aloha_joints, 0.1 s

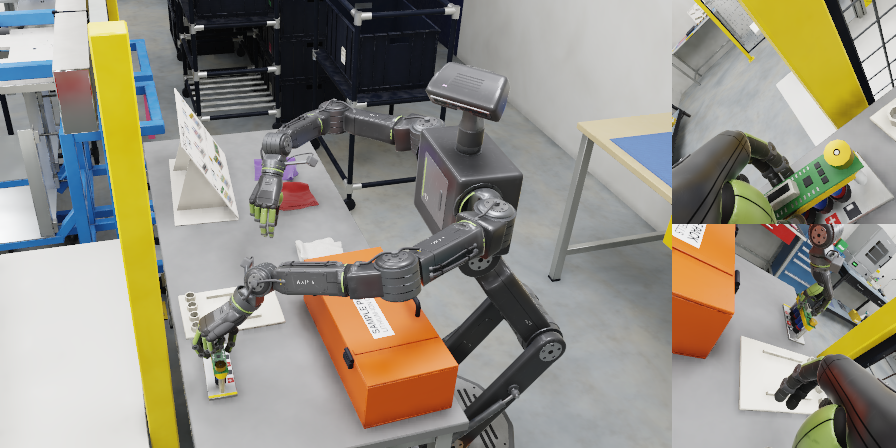R joints 81 51 -77 101 98 -56 -20, 500 -131 142, 4 8 -100, 42 90 9, 44, tips 14 17 124, 24 76 126, 6 77 125, -10 40 66, -22 39 59. L joints 93 33 -107 63 75 -47 42, 685 241 76, 0 0 -100, -100 -2 0, 32, tips 15 -25 124, 24 -72 126, 6 -72 125, -10 -40 66, -21 -39 60. Torso joints 418. Base. Camera 754 1515 1257, -21 -81 -55, -97 23 3
[1.623, 0.575, -1.871, 1.103, 1.311, -0.815, 0.732, 0.34, 0.015, -0.025, 0.124, 0.024, -0.072, 0.126, 0.006, -0.072, 0.125, -0.010, -0.040, 0.066, -0.021, -0.039, 0.060, 1.407, 0.893, -1.342, 1.763, 1.714, -0.981, -0.344, 0.46, 0.014, 0.017, 0.124, 0.024, 0.076, 0.126, 0.006, 0.077, 0.125, -0.010, 0.040, 0.066, -0.022, 0.039, 0.059, 0.418, 0.000, 0.000, 0.000]

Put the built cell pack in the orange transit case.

[1.623, 0.575, -1.871, 1.103, 1.312, -0.815, 0.731, 0.15, 0.016, -0.036, 0.122, 0.023, -0.066, 0.124, 0.006, -0.067, 0.124, -0.010, -0.040, 0.065, -0.021, -0.039, 0.059, 1.407, 0.892, -1.342, 1.762, 1.714, -0.981, -0.345, 0.46, 0.015, 0.018, 0.124, 0.023, 0.076, 0.126, 0.006, 0.077, 0.125, -0.010, 0.040, 0.067, -0.021, 0.039, 0.059, 0.418, 0.000, 0.000, 0.000]
